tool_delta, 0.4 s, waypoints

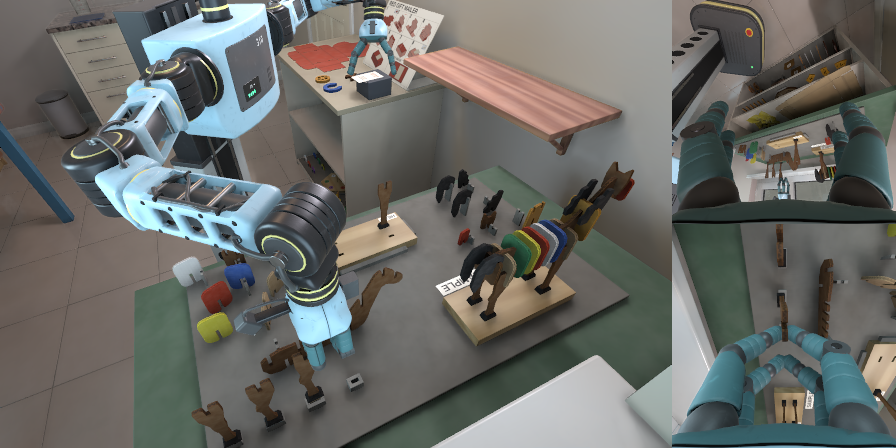R -47 441 232, 0 100 0, -40 0 92, 0, tips 19 -6 130, 19 8 132, -19 5 130, -19 -4 130. L 84 383 1094, -7 91 -41, 99 0 -16, 112, tips 19 66 131, 19 -66 131, -19 -66 131, -19 66 131. Base. Camera 1419, -5 68 73, 100 7 0

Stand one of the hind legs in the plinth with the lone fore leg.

R463560440499500502500t500531478i500455459m500461464r500539464 L501500500500500500500 B500500501
